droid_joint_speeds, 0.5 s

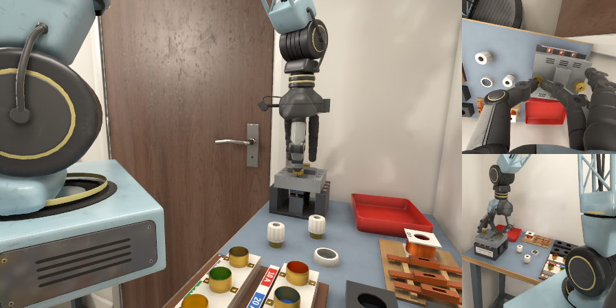R joints 8 14 13 125 -4 40 -31, 560 34 141, 2 1 -100, 79 62 2, 4, tips 0 -14 173, 30 95 176, 0 12 176, -30 96 176. Torso joints 479. Camera 88 -397 264, 53 83 -17, 84 -54 0

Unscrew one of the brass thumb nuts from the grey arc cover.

[0.34, 0.04, 0.37, -0.02, -0.12, 0.04, -1.51, 1.00, 0.000, 0.000, 0.000, 0.000, 0.000, 0.000, 0.000, 0.000, 0.000, 0.000, 0.000, 0.000, 0.001]
